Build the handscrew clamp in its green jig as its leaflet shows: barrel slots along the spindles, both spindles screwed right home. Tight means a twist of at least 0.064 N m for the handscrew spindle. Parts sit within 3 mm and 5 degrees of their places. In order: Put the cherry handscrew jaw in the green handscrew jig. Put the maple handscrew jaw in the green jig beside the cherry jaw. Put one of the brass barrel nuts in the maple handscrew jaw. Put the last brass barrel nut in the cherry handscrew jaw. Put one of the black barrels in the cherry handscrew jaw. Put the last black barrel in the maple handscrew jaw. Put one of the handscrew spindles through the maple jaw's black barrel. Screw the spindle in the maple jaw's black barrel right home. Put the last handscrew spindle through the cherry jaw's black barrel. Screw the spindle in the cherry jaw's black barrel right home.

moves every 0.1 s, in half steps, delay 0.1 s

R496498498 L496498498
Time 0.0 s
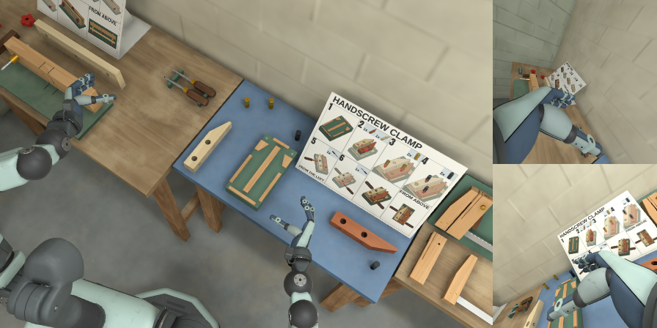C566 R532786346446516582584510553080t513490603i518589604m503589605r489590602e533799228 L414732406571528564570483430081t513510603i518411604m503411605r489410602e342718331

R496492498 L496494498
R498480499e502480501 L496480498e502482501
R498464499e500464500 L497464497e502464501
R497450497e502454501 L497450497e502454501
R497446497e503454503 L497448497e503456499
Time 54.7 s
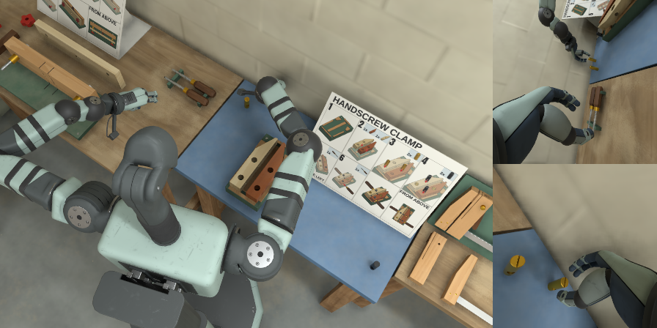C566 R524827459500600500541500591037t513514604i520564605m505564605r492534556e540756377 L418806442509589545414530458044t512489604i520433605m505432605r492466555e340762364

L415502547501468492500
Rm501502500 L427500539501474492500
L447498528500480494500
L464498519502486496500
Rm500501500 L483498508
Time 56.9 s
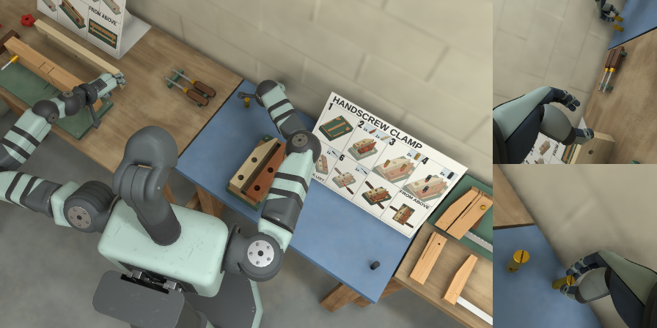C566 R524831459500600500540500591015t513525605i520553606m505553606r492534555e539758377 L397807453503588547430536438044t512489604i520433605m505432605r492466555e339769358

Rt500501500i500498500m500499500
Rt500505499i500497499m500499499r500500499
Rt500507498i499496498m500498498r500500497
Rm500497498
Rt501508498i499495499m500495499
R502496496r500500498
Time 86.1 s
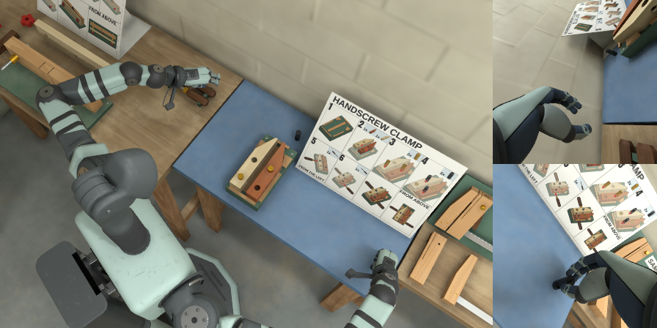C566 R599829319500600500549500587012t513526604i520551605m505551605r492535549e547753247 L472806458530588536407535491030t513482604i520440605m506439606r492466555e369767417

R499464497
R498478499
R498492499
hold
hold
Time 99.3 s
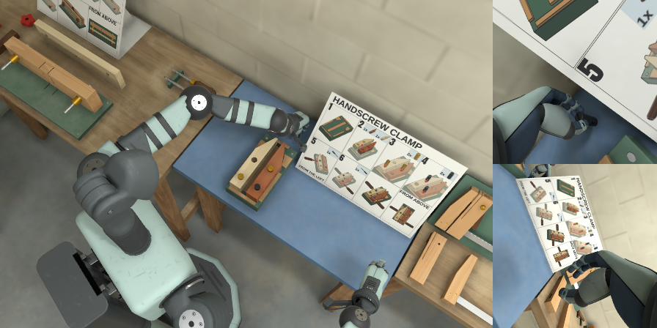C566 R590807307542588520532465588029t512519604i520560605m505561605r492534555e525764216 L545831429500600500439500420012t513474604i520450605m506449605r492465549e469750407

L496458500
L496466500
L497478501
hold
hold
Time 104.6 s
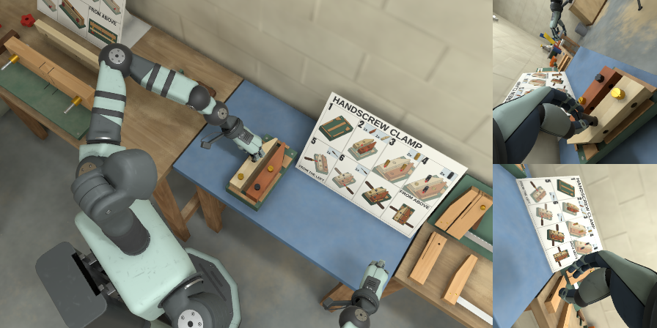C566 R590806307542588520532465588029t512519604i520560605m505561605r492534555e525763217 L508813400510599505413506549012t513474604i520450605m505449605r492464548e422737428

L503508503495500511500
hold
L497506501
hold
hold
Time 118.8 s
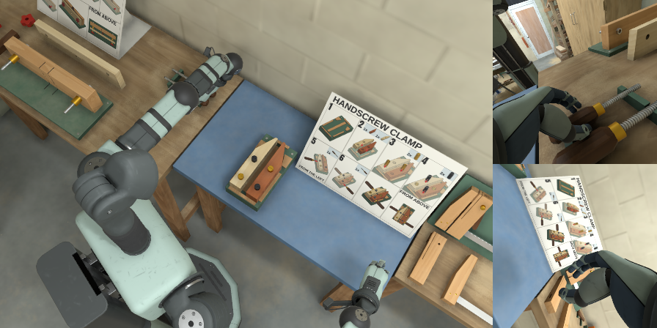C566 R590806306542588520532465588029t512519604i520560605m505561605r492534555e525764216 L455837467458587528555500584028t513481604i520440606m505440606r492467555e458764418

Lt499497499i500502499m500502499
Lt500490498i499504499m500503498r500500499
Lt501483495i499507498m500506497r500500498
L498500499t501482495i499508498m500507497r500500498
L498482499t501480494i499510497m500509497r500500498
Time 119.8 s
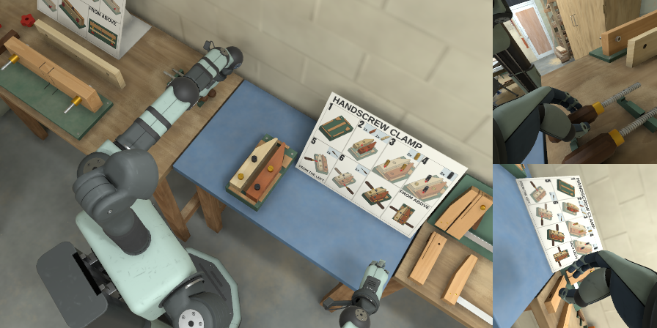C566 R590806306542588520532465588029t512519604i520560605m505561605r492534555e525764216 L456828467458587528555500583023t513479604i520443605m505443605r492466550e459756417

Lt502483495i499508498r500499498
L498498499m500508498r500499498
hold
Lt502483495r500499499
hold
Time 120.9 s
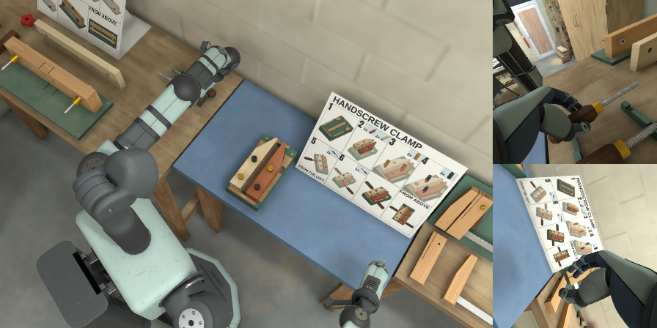C566 R590806307542588520532465588029t512519604i520560605m505561605r492534555e525764216 L453825462458587527552499585023t513478604i520443605m505443605r492464547e461745413

L486484457508464491500
L494490469510464491500
L497496477512462492500
L500496478511462494500
L502498479511464494500
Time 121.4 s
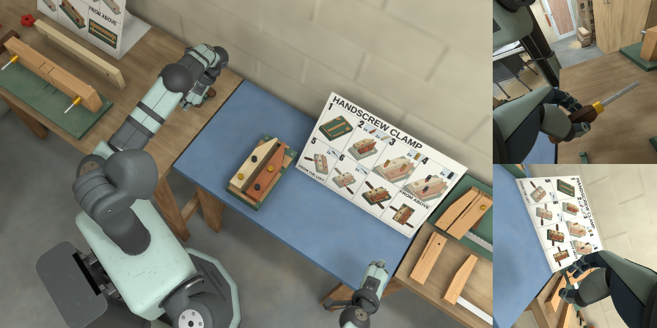C566 R590806307542588520532465588029t512519604i520560605m505561605r492534555e525764216 L451823452457588521521487597023t513478604i520443605m505443605r492464547e456734414

L503498482511464494500
L504498484512464497500
L504498484512464497500
L505500483513464499500t502484495
L505500483513464499500
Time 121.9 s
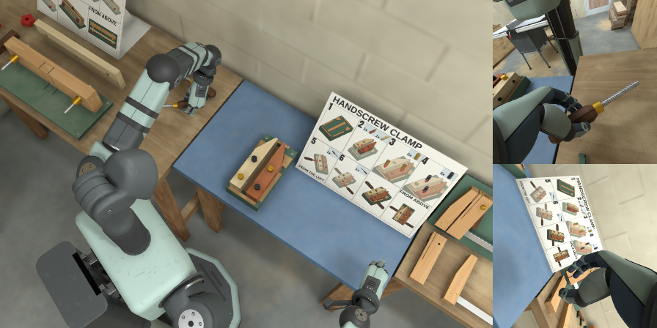C566 R590806307542588520532465588029t512519604i520560605m505561605r492534555e525764216 L452822448453587516487476596023t513478604i520443605m505443605r492464547e449728415

L504498484513464499500
L504498484513464501500
L504498484512464503500
L505500483514464504500
L505500483514462504500t501483495m500507498
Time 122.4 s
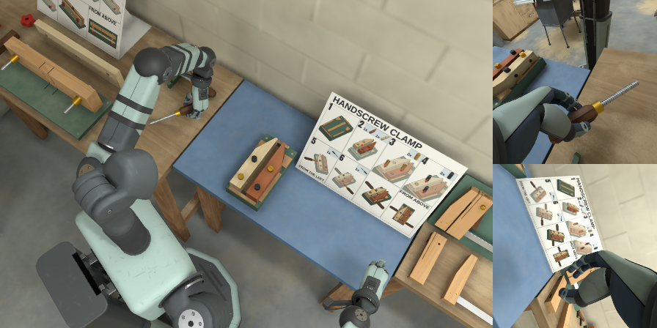C566 R590806307542588520532465588029t512519604i520560605m505561605r492534555e525764216 L454822443447584510458464583023t514478604i520443605m505443605r492464547e444723415

L507500483511462505500
L504500484510464507500
R495498502t500498500i500502500m501502500 L504498486512464507500
R484498513498494499500t500494500i500506500m501505500 L506498485509464508500
R469496526496486498500t500491500i500509500m500509500 L506500485509464508500
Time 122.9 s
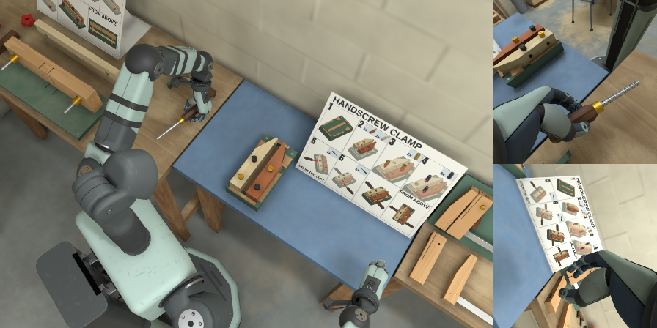C566 R589806307542588520532465588031t512518604i520561605m505561605r492534555e525763217 L456822439440580499435452559023t513478604i520443605m505442605r492464547e440720415

R455496544496478498500 L504500484509464510500t501484496
R443494558494472498500 L504500486509464510500
R433494567494468498500 L505500487506464511500
R427494569494466498500 L505500487506466511500
R426496573493464497500 L505500487505464513500t501486496i500507498m500506498
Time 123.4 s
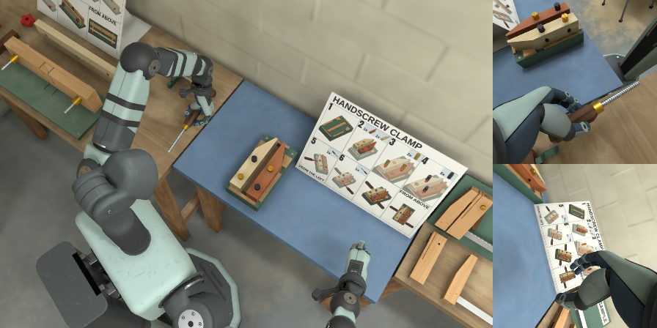C566 R575806321538589526509469594047t512510604i520569605m505570605r492534555e531759222 L458822434435574483425441532023t513478604i520443605m505442605r492464547e439719415

R428498572493464497500 L505500487503464512500t501487496
R426500573493466497500 L505502489502464512500
R427502571494466498500e542476559 L507502490502464512500
R427504571494466500500e543480568 L506500492501464513500t501486496
R428506572492466499500 L508500492501464513500t502484495i499508498m499507497
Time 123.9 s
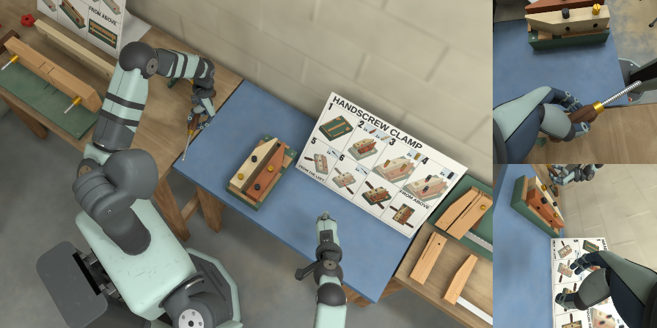C566 R556806341531590531477475594047t512510604i520569605m505570605r492534555e542752237 L460823431435567463427432505023t513478604i521443605m505442605r492464547e438720416

R428508572493464497500 L508502492499464513500t502483495m499508497
R429510570493464497500 L507504494499464513500
R427512571493466497500 L509504495496464514500t502483495i499509498
R428512572493466497500 L509502495496464514500
R429514570493466497500e516494607 L509502495495464511500
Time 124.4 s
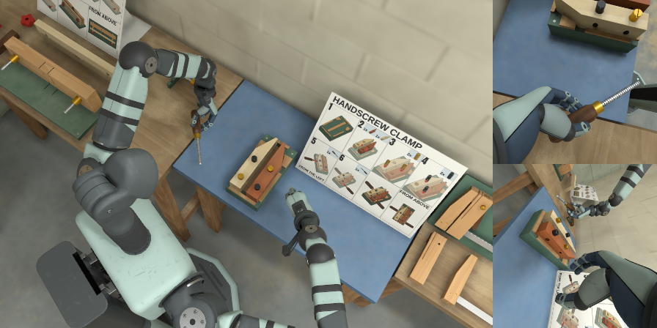C566 R537809361523592533448483584047t512510604i520569605m505570605r492534555e550745262 L463823429443558441439423483023t514478604i521442605m505442605r492464547e437724419

R429516570493466497500 L510504496495464511500
R430518568493466495500 L510504498493464510500
R430520568492468494500 L510504498493464510500
R435520561492470494500 L510504498491464511500
R445516553495474496500 L510504498490464509500
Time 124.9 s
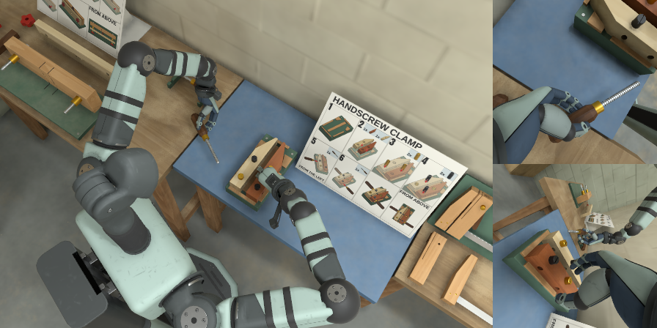C566 R518814380517593532424492564047t512510604i520569605m505570605r492534555e549744291 L467825428461549422456416469023t514478604i521442605m505442605r492464547e434729423

R460510537497480497500 L510504498490464509500
R472506525497486497500e488508543 L510502496490464509500
R485502509e495512522 L511504494490464509500
R496500500e500508506 L511506494491466507500
Re499500502 L518512488491474505500
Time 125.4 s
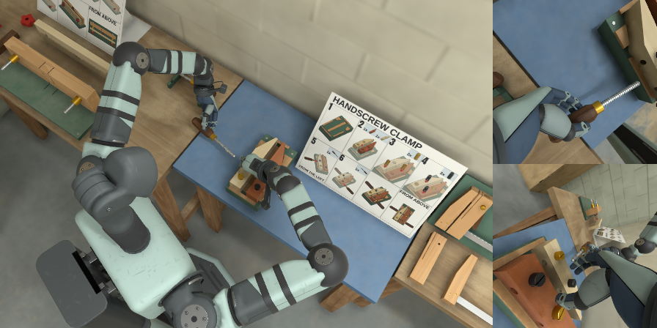C566 R510817388515594531416496554047t512510604i520569605m505570605r492534555e546745301 L470826427487538409474410466023t514478604i521442605m505442605r492464547e428735427

L523516482495484502500t501484495i498509498m500507498
L517512485
hold
hold
Lt501485496
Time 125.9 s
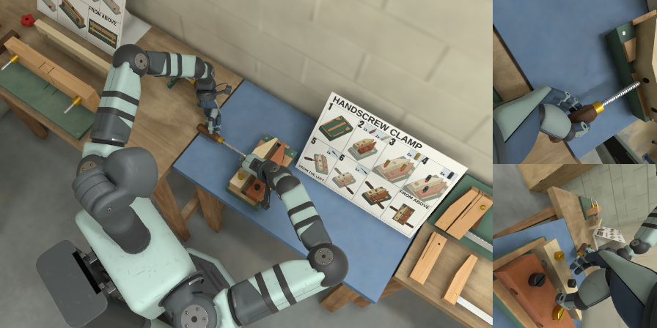C566 R510817388515594531416495554047t512510604i520569605m505570605r492534555e546744301 L474829425495535406479408467023t513477604i520442606m505442605r492464547e428738428

hold
Lt501486496
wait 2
Lt501487496i499508498m500507498
hold
R502500494 L500496496
L500496494t501486496i499509498
Lt501485496
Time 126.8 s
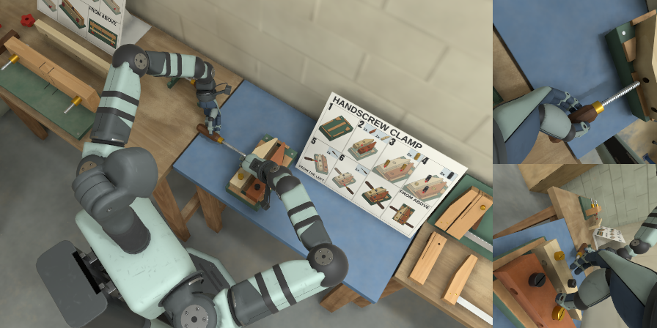C566 R510817388515594531416496554047t512510604i520569605m505570605r492534555e546745301 L474829425495535406479408467023t513478604i520442605m505442605r492464547e428738428

R500498496
hold
hold
R500506496 L505498493497500501500
R502516496502502501500 L510498487492500503500
R502520496502504501500 L510498487t501486497
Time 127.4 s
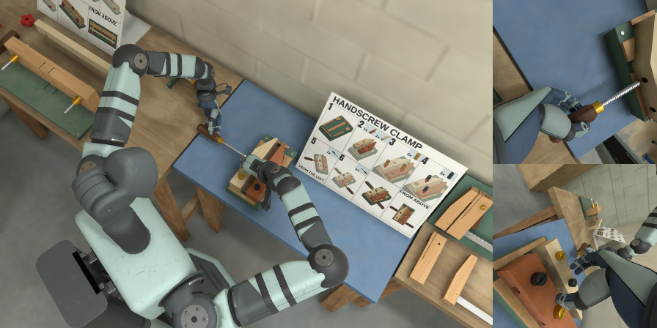C566 R510818387515594531416495554047t512510604i520569605m505570605r492534555e547746300 L475829424495533406479407468023t513478604i520442606m505442605r492464547e429739428

R502520496502504501500 L508498491497502501500
R500514496 L506498492t501487497i500508498
L506498492500500500500t501488497i500507498m500506498
L508498492t500490497i500506498m500505498
Rt502499501 L510498491t500491498i499505499m500504499
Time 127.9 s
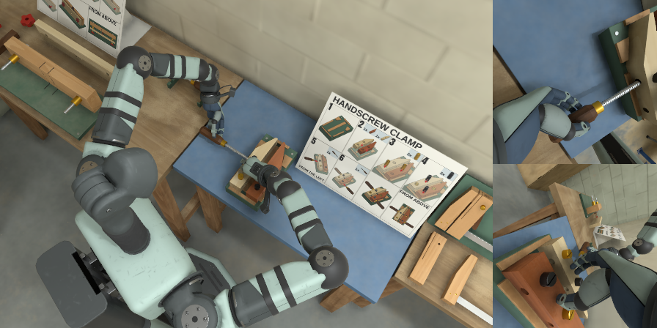C566 R510821387515594532417495556047t511509604i520569605m505570605r492534555e547747300 L477829422494531405480406471023t513478604i520442605m505442605r492464547e430739428

R502506496 L512498492i499506499
Rt503499501 L511498489t501489497i499507499m500506499
L511498489m500506498
L514498488
Rt504499500 L510498491t501491497i499506498m500505498
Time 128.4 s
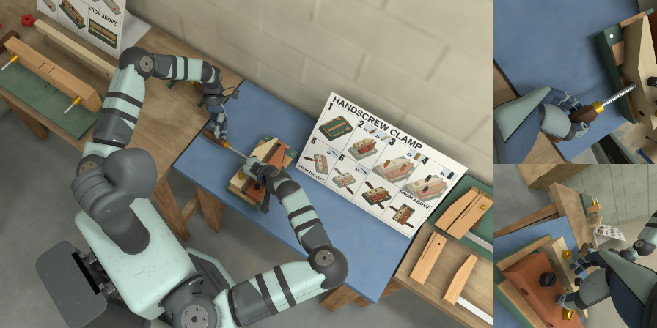C566 R510821387515594532417495556048t511509605i520569605m505570605r492534555e547747300 L480829420494531405480407471023t513478604i520442606m505442606r492464547e432740427

R502508496499500502500 Lt501491498
hold
Rt504499500 Lt501487496i500507498m500506498
Lt501482495i499510498m500508498
hold
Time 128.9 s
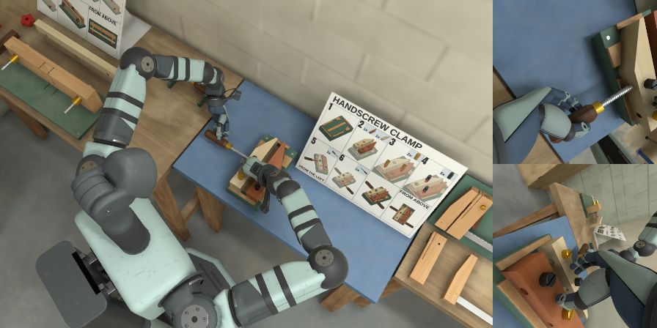C566 R510821387515594532417495556048t511509604i520569605m505570605r492534555e547747301 L481829420494531405480407471023t513478604i520442605m505442605r492464547e432740427

Rt505499500 Lm500509497
Lt501484495
Lt501488497i499508498m499506498
L507498494t501490497i500507498m499505498
Rt505499501 L513498490i500506498
L519498486t501491497
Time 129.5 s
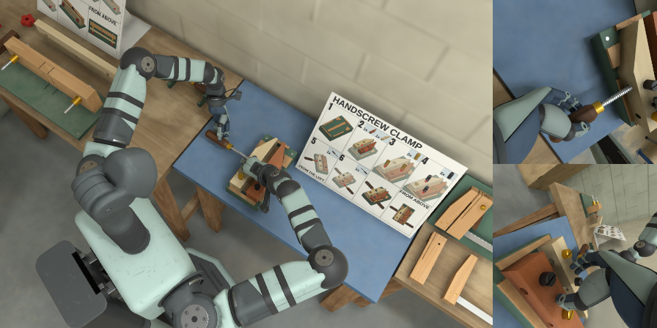C566 R510821387515594532417495556048t512509604i520569605m505570605r492534555e547747301 L483828419494531405480407471023t513478604i520442605m505442605r492464547e433740427

L520500483t501489497i499507498m500506498
Rt506499501 L523500482t501484496i498509498m500508498
L523498482t502481494i498511497m500509497
L519498486
L514498487
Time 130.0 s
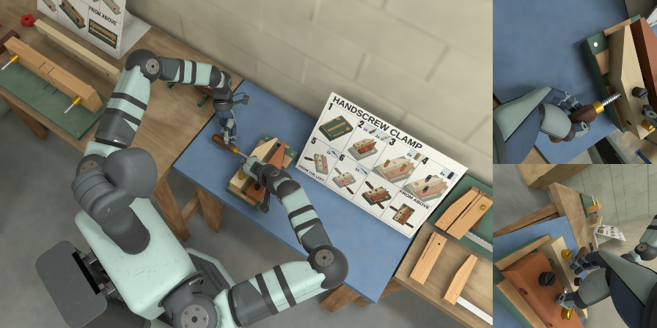C566 R511821387515594532417495556048t512509605i520569605m505570605r492534555e547747301 L488829415494531405480407471023t514477604i520442605m505442606r492464547e436741426

Rt506498500 L514498488t501482495
L511498489t501483495
L510498491t501484495i499510497m500508497
L510498491t501486496i499509498
Rt506498500 L508496492509500495500m500507497
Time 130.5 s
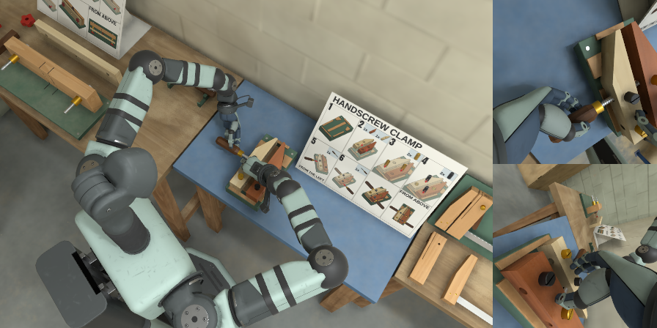C566 R511821388515594532417495556048t512509605i520569605m505570605r492534555e547747301 L491829413494531405480407471023t513478604i520442605m505442605r492464547e438741426

L503494493519500486500t501487497m500507498
R500508494 L500494494527500481500i499508498m500506498
L500494494530500480500e467474501
L499494493530500480500i500507498
Rt506499500 L499496493531500478500t501487497
